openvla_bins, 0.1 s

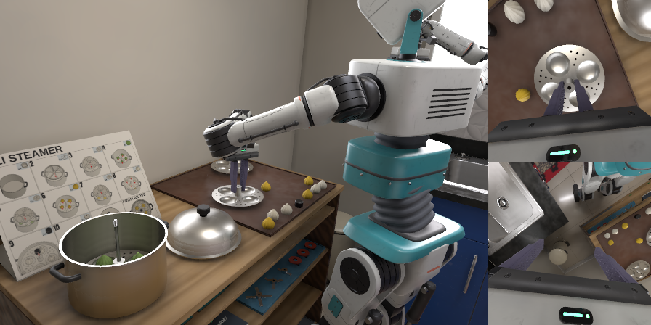R 601 -263 1323, -5 94 33, -98 2 -21, 128. L -22 93 1268, -5 94 33, -85 13 -50, 25. Base. Camera 558, 5 -94 -33

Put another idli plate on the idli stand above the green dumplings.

128 128 128 128 128 128 255 128 128 128 128 128 128 0 128 128 128
